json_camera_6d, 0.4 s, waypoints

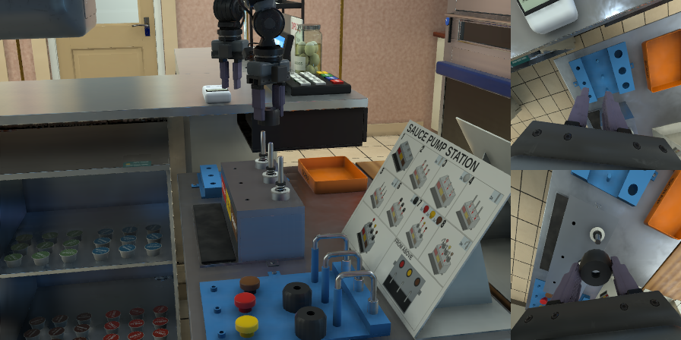R 32 -135 1409, 1 95 30, 73 -22 65, 51. L -68 -243 1688, 2 95 31, 93 10 -35, 26. Base. Camera 561, -2 -95 -31
{"right": {"position": [0.032, -0.135, 1.409], "rotation": [-0.682, -0.214, 0.700, 0.732, -0.217, 0.646], "gripper": 0.051}, "left": {"position": [-0.068, -0.243, 1.688], "rotation": [0.360, -0.295, 0.885, 0.933, 0.097, -0.347], "gripper": 0.026}, "base": [0.000, 0.000, 0.000]}

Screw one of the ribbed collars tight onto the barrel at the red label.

{"right": {"position": [0.031, -0.139, 1.421], "rotation": [-0.719, -0.205, 0.664, 0.695, -0.239, 0.679], "gripper": 0.046}, "left": {"position": [-0.068, -0.243, 1.688], "rotation": [0.360, -0.294, 0.885, 0.933, 0.096, -0.347], "gripper": 0.026}, "base": [0.000, 0.000, 0.000]}
